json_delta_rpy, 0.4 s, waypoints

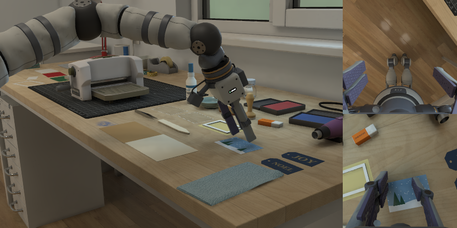R 325 -722 31, 28 -33 -90, -87 -48 -10, 48. L 344 -10 276, 0 0 -100, 0 -100 0, 120. Camera -611 -758 324, 94 20 -26, 20 -98 -4

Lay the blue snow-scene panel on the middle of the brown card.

{"right": {"position": {"x": -1.5, "y": -0.2, "z": -9.3}, "rotation": {"roll": -0.1, "pitch": 0.0, "yaw": 0.0}}, "left": {"position": {"x": -0.1, "y": -0.1, "z": 0.0}}}
